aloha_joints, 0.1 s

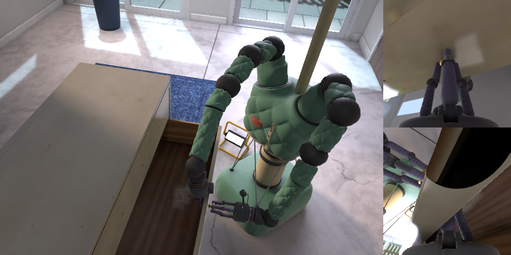R joints -16 86 14 39 -14 51 -78, 601 105 544, -11 11 -99, 96 26 -8, 3. L joints 39 70 69 13 -90 -74 -164, 560 147 538, 71 -71 1, 71 71 -5, 30. Torso joints 100. Camera 1100 679 1692, -43 -59 -68, -83 56 5
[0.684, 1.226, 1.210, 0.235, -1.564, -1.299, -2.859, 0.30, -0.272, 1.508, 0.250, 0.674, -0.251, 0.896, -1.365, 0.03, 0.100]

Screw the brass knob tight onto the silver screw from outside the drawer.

[0.680, 1.229, 1.207, 0.232, -1.562, -1.298, -2.861, 0.40, -0.273, 1.508, 0.250, 0.674, -0.248, 0.897, -1.366, 0.00, 0.100]
